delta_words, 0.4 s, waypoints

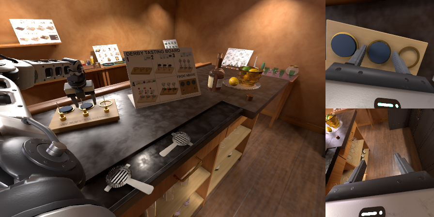R 519 135 65, 55 53 65, 76 0 -64, 76. L -382 337 636, -13 94 32, 93 0 37, 69. Base. Head 48 30. Camera 382, 0 50 87, 100 0 0

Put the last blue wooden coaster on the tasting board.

R right 0 L up 62 tipaway 0 B500500500 E499500
